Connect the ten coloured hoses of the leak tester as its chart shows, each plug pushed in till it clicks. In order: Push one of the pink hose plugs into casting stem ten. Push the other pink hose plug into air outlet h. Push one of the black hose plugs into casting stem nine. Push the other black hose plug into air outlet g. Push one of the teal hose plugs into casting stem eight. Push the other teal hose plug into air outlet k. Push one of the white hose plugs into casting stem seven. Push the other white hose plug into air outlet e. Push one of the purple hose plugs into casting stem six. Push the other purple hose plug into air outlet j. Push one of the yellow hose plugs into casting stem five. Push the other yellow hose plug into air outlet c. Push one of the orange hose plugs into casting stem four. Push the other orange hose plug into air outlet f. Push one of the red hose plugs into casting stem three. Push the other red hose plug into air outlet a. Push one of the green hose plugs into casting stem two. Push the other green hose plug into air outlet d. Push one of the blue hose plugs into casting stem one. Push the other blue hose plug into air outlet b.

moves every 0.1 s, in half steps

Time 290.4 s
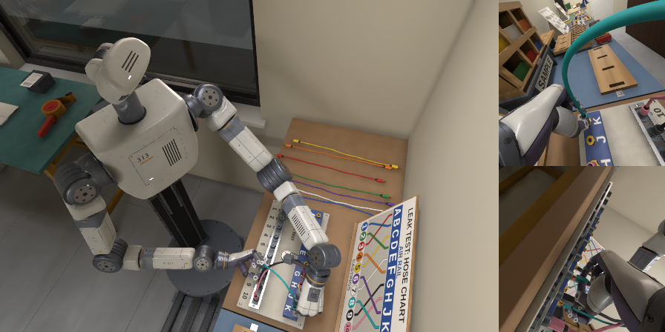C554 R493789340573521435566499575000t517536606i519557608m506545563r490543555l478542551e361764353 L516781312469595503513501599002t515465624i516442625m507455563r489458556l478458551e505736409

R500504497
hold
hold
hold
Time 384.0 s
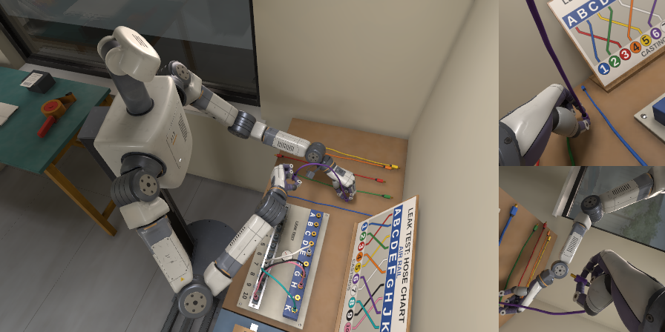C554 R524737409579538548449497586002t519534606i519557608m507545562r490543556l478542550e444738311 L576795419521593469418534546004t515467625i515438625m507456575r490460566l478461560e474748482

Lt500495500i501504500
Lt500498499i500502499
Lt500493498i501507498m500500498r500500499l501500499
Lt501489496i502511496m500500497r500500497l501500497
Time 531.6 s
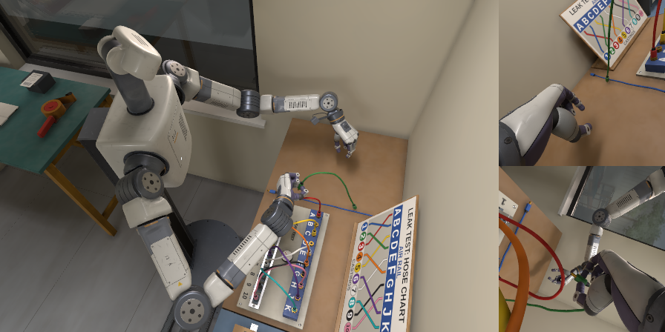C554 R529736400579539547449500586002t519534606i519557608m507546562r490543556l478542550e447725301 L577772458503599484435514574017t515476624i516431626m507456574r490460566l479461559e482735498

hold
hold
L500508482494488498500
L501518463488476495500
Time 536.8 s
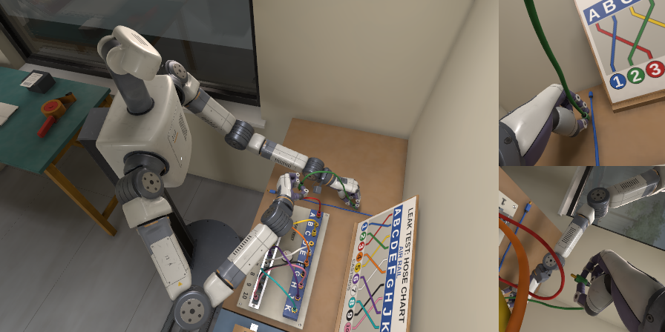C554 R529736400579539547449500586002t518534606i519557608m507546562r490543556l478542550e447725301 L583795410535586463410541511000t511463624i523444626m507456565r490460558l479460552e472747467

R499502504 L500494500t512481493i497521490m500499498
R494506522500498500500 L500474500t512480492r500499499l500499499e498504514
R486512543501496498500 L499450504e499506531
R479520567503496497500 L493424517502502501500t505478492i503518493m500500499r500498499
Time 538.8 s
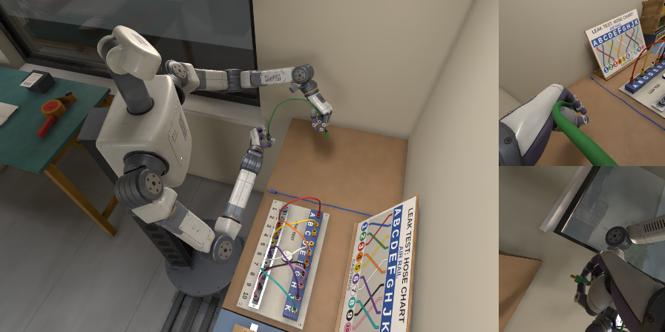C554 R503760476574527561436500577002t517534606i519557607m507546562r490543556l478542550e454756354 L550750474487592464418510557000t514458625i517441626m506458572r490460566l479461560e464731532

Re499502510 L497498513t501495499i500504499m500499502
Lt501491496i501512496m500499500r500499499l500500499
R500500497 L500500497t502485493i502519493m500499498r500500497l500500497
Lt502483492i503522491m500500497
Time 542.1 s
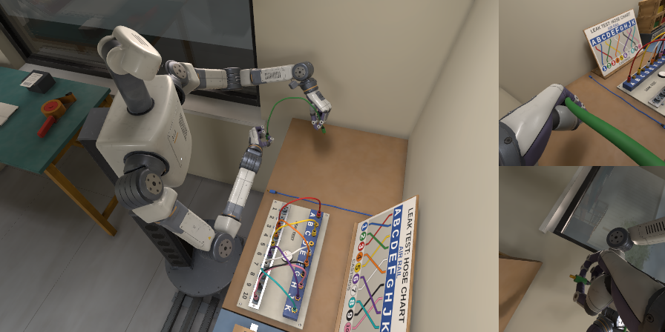C554 R502760478574528561436500577002t519534606i522557607m507546562r490543556l478542550e454756355 L549749476485592465419509558000t515453623i519445625m507455563r490457556l478458551e464730533

Rt504512494
hold
hold
hold
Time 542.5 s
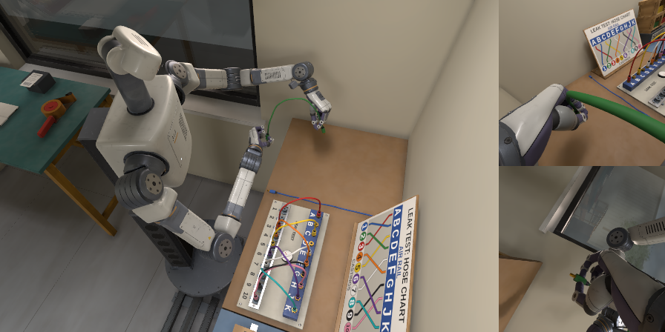C554 R502760478574528561436500577003t521534606i522556607m507546562r490543556l478542550e454756355 L549749476485592465419509558000t515453623i519445625m507455563r490457556l478458551e464730533

hold
hold
hold
hold
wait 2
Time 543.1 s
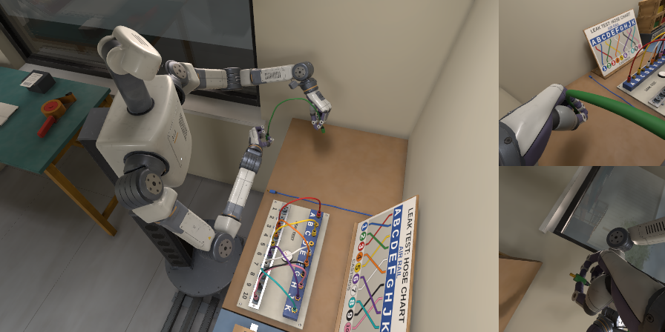C554 R502760478574528561436500577003t521534606i522556607m507546562r490543556l478542550e454756355 L549749476485592465419509558000t515453623i519445625m507455563r490457556l478458551e464730533

hold
hold
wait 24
Ri499488493
hold
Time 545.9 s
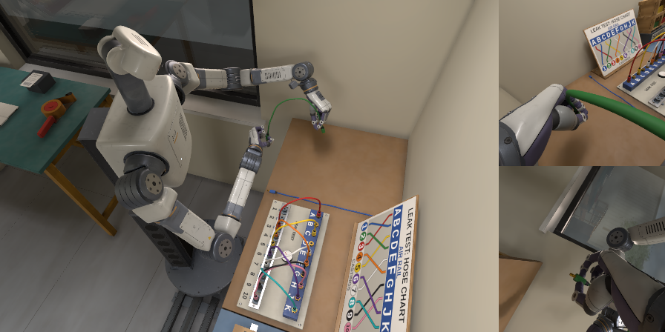C554 R502760478574528561436500577003t521534606i523556607m507546562r490543556l478542550e454756355 L549749476485592465419509558000t515453623i519445625m507455563r490457556l478458551e464730533

hold
hold
hold
hold
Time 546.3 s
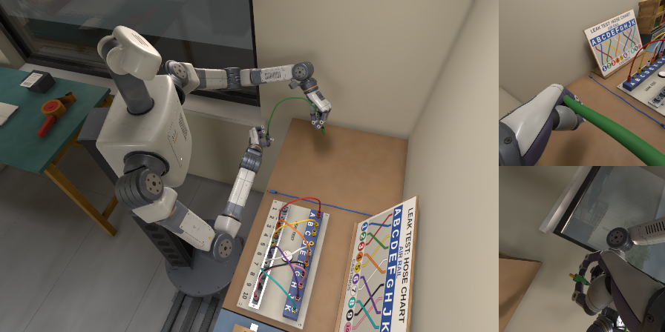C554 R502760478574528561436500577002t521534606i524556608m507546562r490543556l478542550e454756355 L549749476485592465419509558000t515453623i519445625m507455563r490457556l478458551e464730533

hold
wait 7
R510490482499504502500 L510512482502500494500
R522478460497508503500 L523524462504500490500
R536466435498512506500 L534540437506502484500
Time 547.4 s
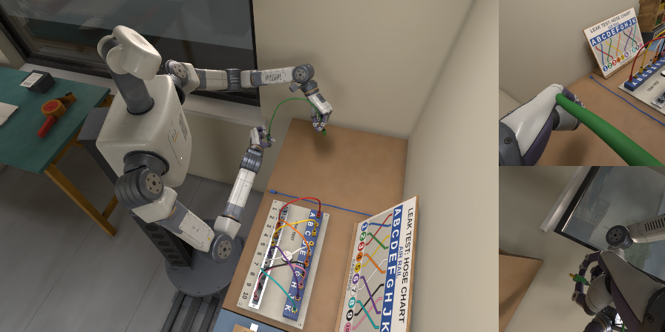C554 R504758475575529559438500579002t521534606i524556608m507546562r490543556l478542550e453756353 L551752473488593466419511558000t515453623i519445625m507455563r490457556l478458551e465732531

R542458419498516506500 L542548428509502481500
R548454412496518507500 L542564425509500478500
R545454412496518507500e497488455 L540574431507500480500
R547454413496516507500t502514492i498486491e501484456 L532586440507500483500
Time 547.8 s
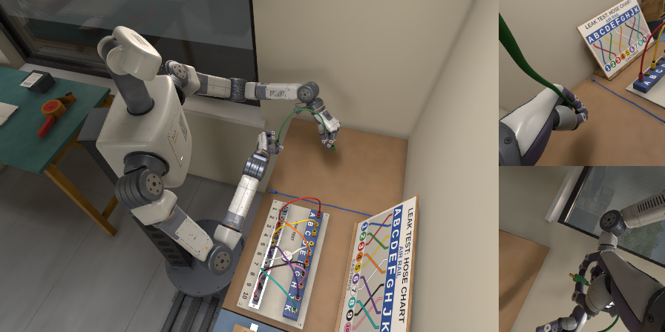C554 R513750458580533550447499585002t521534606i524556608m507546562r490543556l478542550e453754344 L560763459500596471422518560000t515453623i519445625m507455563r490457556l478458551e468737521

R544456416496516507500t503513493i498487492 L528588450505500486500
R545458422496516507500 L523588459505500488500
R541462427496516505500t501513494i501489495 L520582465504500490500
R536466435496514505500i502491496 L515572474504500490500
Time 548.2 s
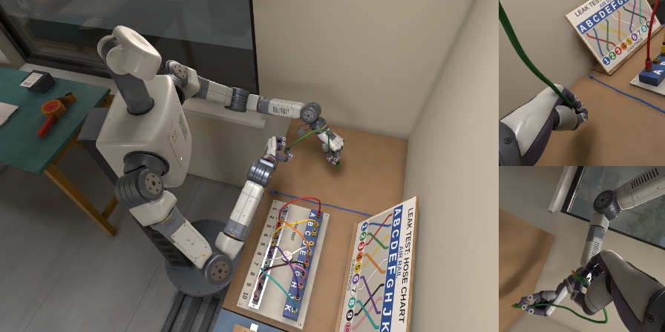C554 R522742442583538541456499590002t524534606i519556607m507546562r490543556l478542550e454750336 L565780451507596474424522561000t515453623i519445625m507455563r490457556l478458551e470742511

R529470446496512505500 L512564481
R527474454499510504500t499512494i502489493 L506556490501500496500
R522480460497508503500 L502548494
R516484469499506502500 L500538500
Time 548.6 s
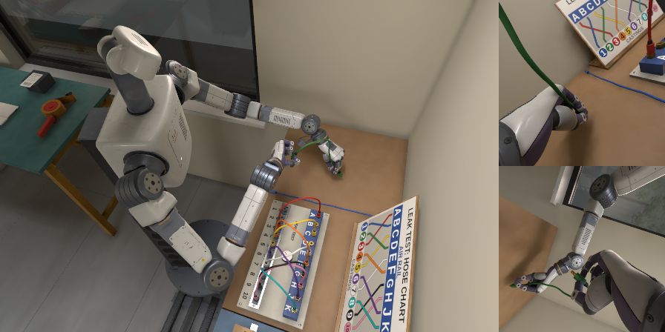C554 R527737432584541534463500593002t523535606i520557609m507546562r490543556l478542550e456746331 L567791448510596475425524561000t515453623i519445625m507455563r490457556l478458551e470745506

R513486477499504502500i501487492 L500528500
R509492487 L499516502
R504496495500502500500
R500500500t499511494i502488493
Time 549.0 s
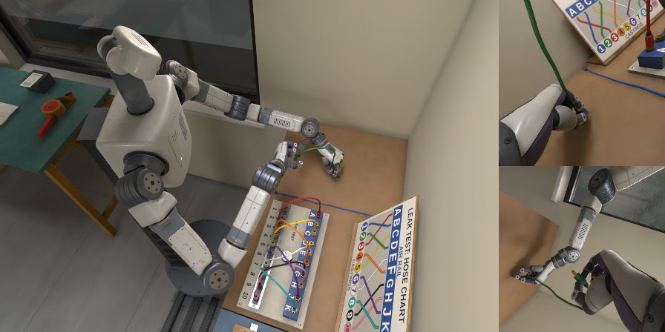C554 R529735428585542532465500594002t523535606i518557608m507546562r490543556l478542550e457745329 L567795448510596475425524561000t515453623i519445625m507455563r490457556l478458551e469745504

hold
hold
hold
hold
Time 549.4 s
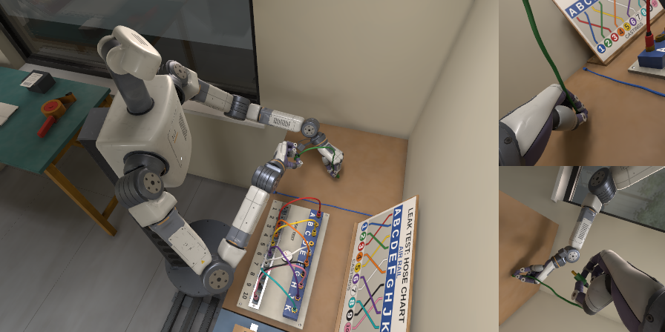C554 R529735428585542532465500594002t522535606i518557608m507546562r490543556l478542550e457745329 L567795448510596475425524561000t515453623i519445625m507455563r490457556l478458551e469745504

hold
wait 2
Lt502485493i500517492
Rt498511495i503488492 Lt501498497i499507496m500501504r500502502l500501501
Lt501518501i499489500m500500505r500504505l501502505
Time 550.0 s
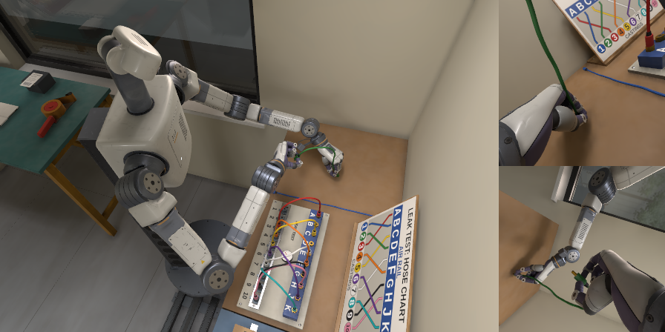C554 R529735428585542532465500594002t521535606i518557608m507546562r490543556l478542550e456745329 L567795448510596475425524561000t514455623i516445624m507456565r490458557l478459552e469745504

Lt501528501i499480501m500501510r500501506l501503506
Li499480501r500501505l501502506
hold
Lm500500502r500500502
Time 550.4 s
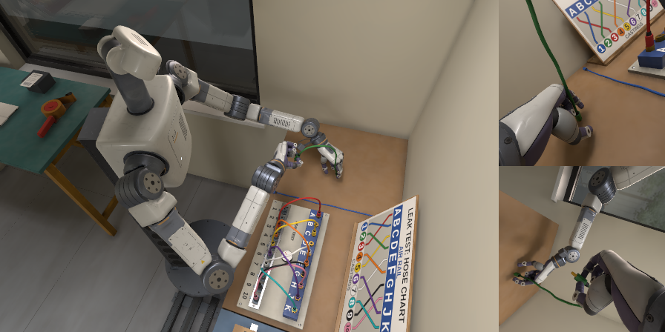C554 R529735428585542532465500594002t520535606i518557608m507546562r490543556l478542550e456745329 L567795448510596475425524561025t515481624i515425625m507456573r490460563l479461558e469745504

Lr500500502l500500501
Lr500500502
Lr500500502
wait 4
R498500499 L503498500
R487500494 L507496501
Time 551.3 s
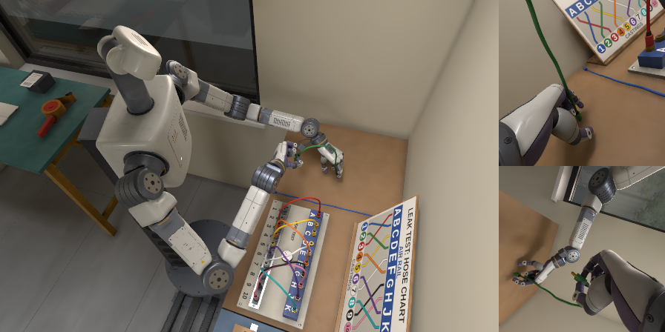C554 R529735428585542532465500594002t520535606i518557608m507546562r490543556l478542550e456745329 L567795448510596475425524561027t515482624i515424625m507456574r490460566l479461559e469745504

R480500490 L511494499
R477500490e481506491 L511494499
R481500491e486506495 L508494499
Rt499511495i503487492
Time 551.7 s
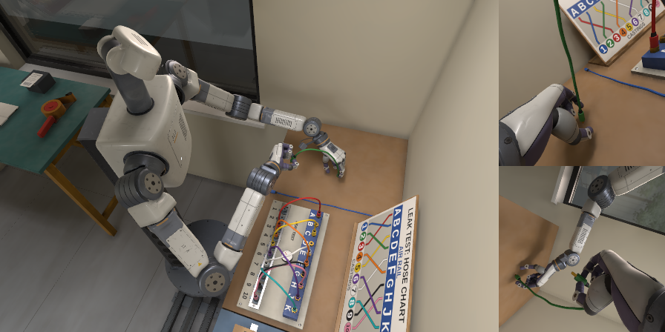C554 R525735427585542532465500594002t520535606i518557608m507546562r490543556l478542550e453746328 L569794448510596475425524561027t515482624i515424625m507456574r490460566l479461559e471744503

hold
hold
hold
L500500500
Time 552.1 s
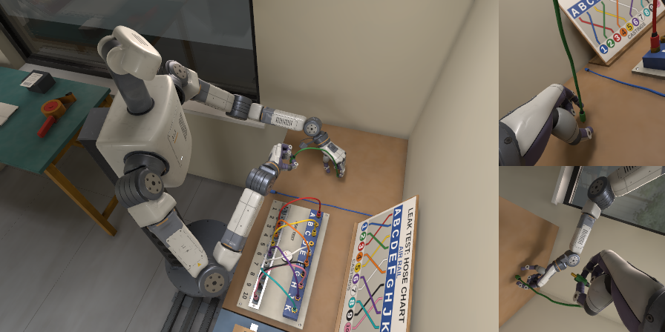C554 R524735426585542532465500594002t519534606i518557608m507546562r490543556l478542550e453746327 L569794448510596475425524561027t515482624i515424625m507456574r490460566l479461559e471744503

hold
hold
hold
hold
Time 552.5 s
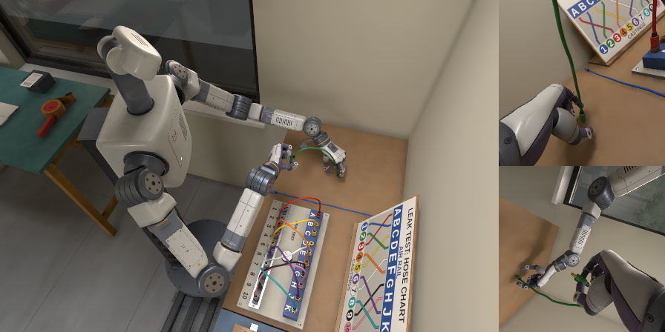C554 R524735426585542532465500594002t519534606i518557608m507546562r490543556l478542550e453746327 L569794448510596475425524561027t515482624i515424625m507456574r490460566l479461559e471744503

hold
hold
hold
hold
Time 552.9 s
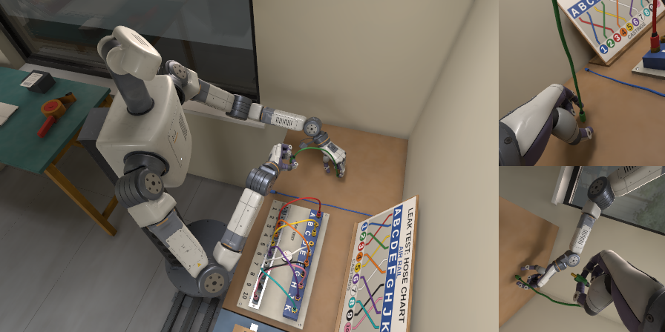C554 R524735426585542532465500594002t519534606i518557608m507546562r490543556l478542550e453746327 L569794448510596475425524561027t515482624i515424625m507456574r490460566l479461559e471744503

L504502498507498501500t500496500i499504500
L508502497513498503500
L511502494519496506500t500499500i500501500
L512502495522496506500t501495499i501504499
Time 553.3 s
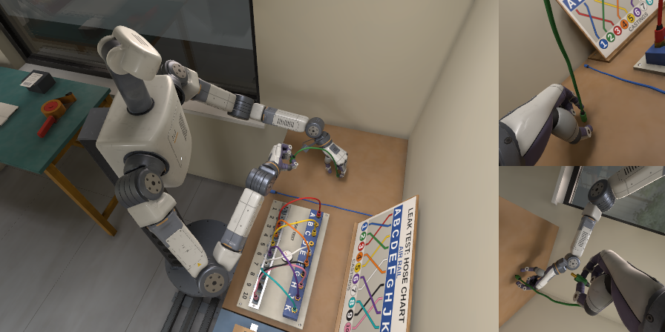C554 R524735426585542532465500594002t519534606i518557608m507546562r490543556l478542550e453746327 L571794448508598484423517561023t515480624i515427625m507456574r490460566l479461559e473743502

L511506494522496506500t501500500i500499500
L511504496519498506500t501493499i501507499m500500499r500500499l500499500
L508504497514498505500t501487498i502513498m500500497r500500497l501499498
L507500498513498503500t501481496i502519496
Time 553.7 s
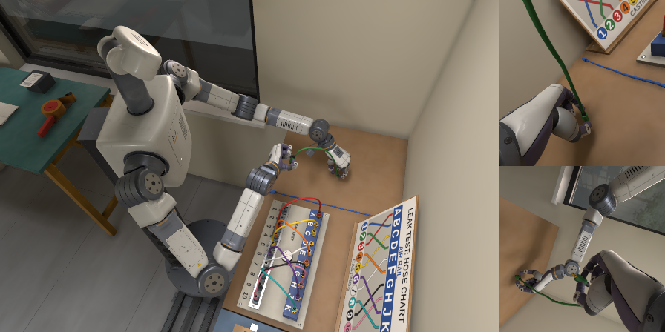C554 R524735426585542532465500594002t519534606i518557608m507546562r490543556l478542550e453746327 L572795448505600495421507561008t516470623i517437623m507456572r490460564l479461558e478740499

L505502497510498504500t499505501i499495501m500500502r500500501l500500501
L505500497509500502500t499512502i498488502m500500502
L504502498504500501500t499514502i498486502
Lt499506501i499495501m499500501r500500501
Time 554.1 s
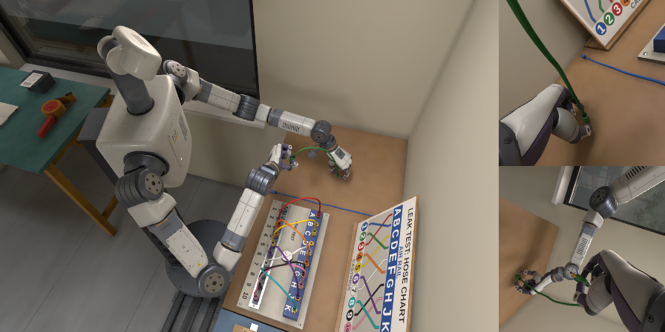C554 R524735426585542532465500594002t519534606i518557608m507546562r490543556l478542550e453746327 L573796447503600500421502561021t515478624i515427625m507456573r490460566l478461559e480739496

Rt499511494i503487491 L499500502t500501500
Li500502500m500500501
hold
hold
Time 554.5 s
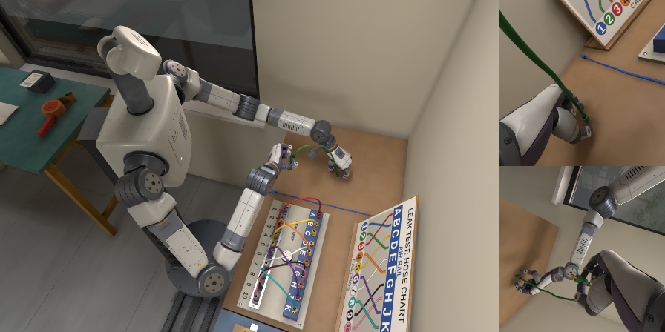C554 R524735426585542532465500594002t517534606i519557607m507546562r490543556l478542550e453746327 L573795447503600500421502561021t515478624i515428625m506457574r490460566l478461560e479739497

hold
hold
hold
hold
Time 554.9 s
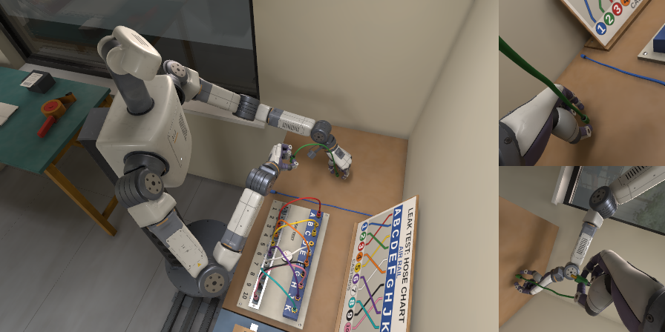C554 R524735426585542532465500594002t517534606i519557607m507546562r490543556l478542550e453746327 L573795447503600500421502561021t515478624i515428625m507457574r490460566l478461560e479739497

hold
hold
hold
hold
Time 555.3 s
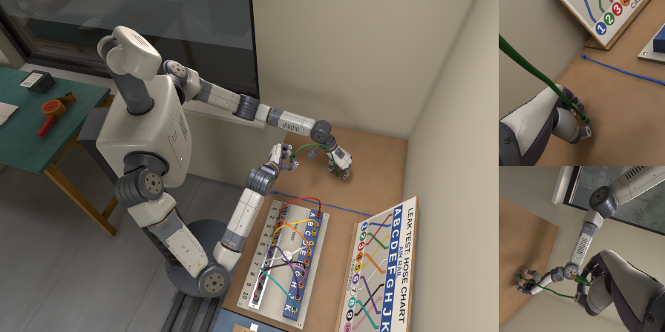C554 R524735426585542532465500594002t517534606i519557607m507546562r490543556l478542550e453746327 L573795447503600500421502561021t515478624i515428625m507457574r490460566l478461560e479739497

hold
L499500502495500496500
L497500503492502493500
L495500506491504489500
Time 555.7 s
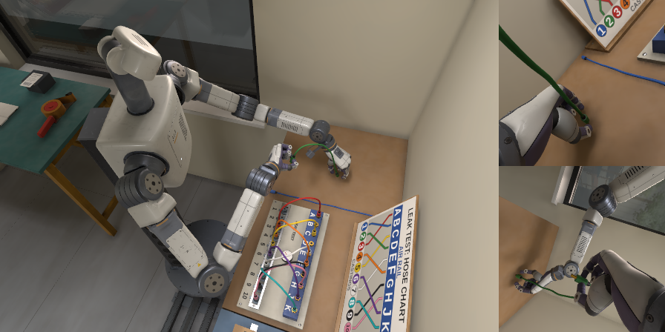C554 R524735426585542532465500594002t517534606i519557607m507546562r490543556l478542550e453746327 L573796448506600497422507562021t515478624i515428625m507457574r490460566l478461560e478740498

L495498506491504489500
L495500506491502489500
L496500505491502492500
L497500503494502495500
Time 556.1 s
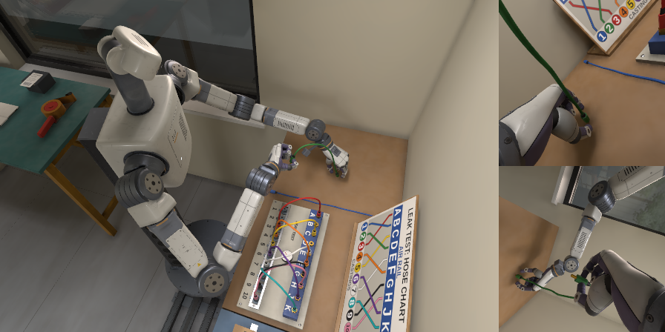C554 R524735426585542532465500594002t517534606i519557607m507546562r490543556l478542550e453746327 L572795448513599491424515563021t515478624i515428625m507457574r490460566l478461560e474742501

L499500504495500496500
L499500502497500497500
hold
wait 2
L502500501t500496500i500505500
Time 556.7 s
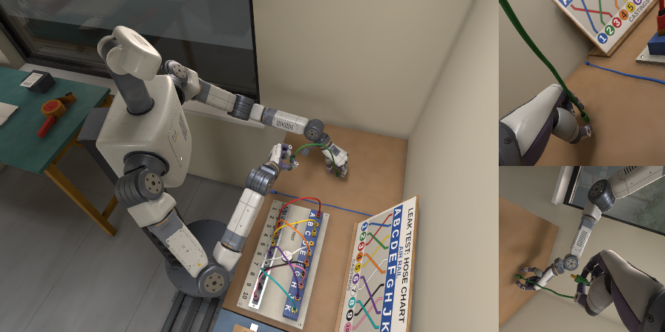C554 R524735426585542532465500594002t517534606i519557607m507546562r490543556l478542550e453746327 L572795449514598489424518563021t515478624i515428625m507457574r490460566l478461560e473743502

L502500501500500503500
Rt502512494i502488493 L503500500499500504500t500496500i500505500
Lt500496500i500505500
Lt500496500i500505500
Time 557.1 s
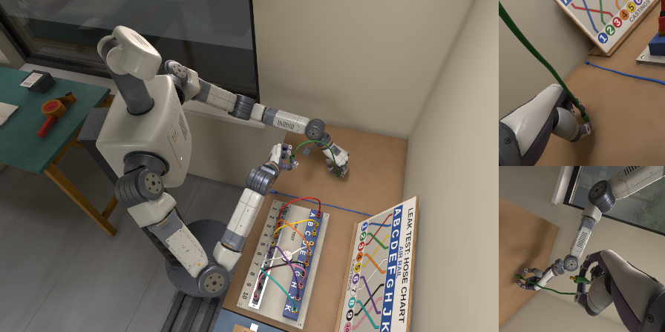C554 R524735426585542532465500594002t517534606i522556608m507546562r490543556l478542550e453746327 L572795449512599489424516562014t515474624i515433625m507457574r490460566l478461560e474742501

Lt500496500i500505500
Lt500496500i501505500
Rt505511494i496489492 Lt500496500i501505500
Lt500496500i501505500
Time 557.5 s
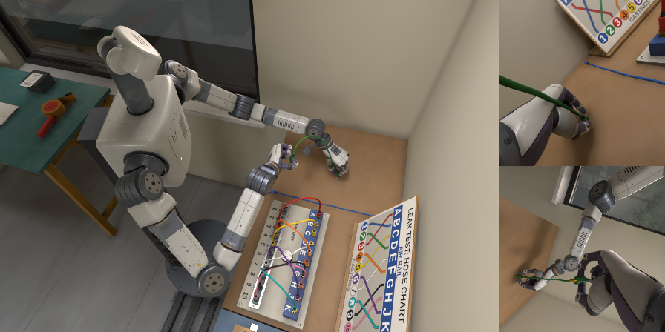C554 R524735426585542532465500594001t516535606i524556607m507546562r490543556l478542550e453746327 L572795449512599489424516562005t515469624i516440626m507457574r490460566l478461560e474742501

Lt499496500i500505500
Rt503511494i503488493 Lt500498499i500503499
Lt500492497i501509496m500500498r500500498l501500498
Lt502485495i503515494m500500497r500500497
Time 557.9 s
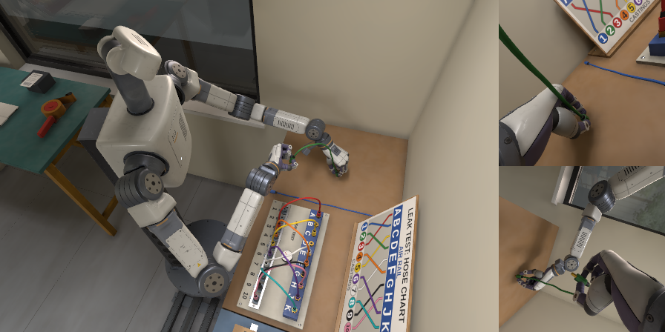C554 R524735426585542532465500594002t520534606i518557607m507546562r490543556l478542550e453746327 L572795449512599489424516562003t515468624i516442625m507456574r490460566l479461559e474742501

Lt502483495i503516494m500500497l501500497
Lm500500497r500500497
L500500503m500500497r500500497l500500498
Lm500500497r500500497l500500498
